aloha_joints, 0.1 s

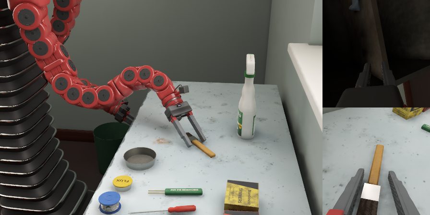R joints -13 9 15 24 -12 -30 -131, 707 -337 897, 56 -56 -61, -71 -70 0, 48. L joints 4 -13 9 27 -101 4 21, 414 153 678, 86 -21 -47, -45 11 -88, 20. Torso joints 675. Camera 801 -1465 1526, -16 90 -41, 99 17 -2
[0.073, -0.225, 0.161, 0.465, -1.759, 0.072, 0.371, 0.25, -0.235, 0.157, 0.269, 0.420, -0.212, -0.528, -2.295, 0.60, 0.675]

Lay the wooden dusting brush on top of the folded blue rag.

[0.047, -0.229, 0.199, 0.461, -1.679, 0.046, 0.379, 0.25, -0.234, 0.157, 0.268, 0.411, -0.212, -0.516, -2.290, 0.60, 0.675]
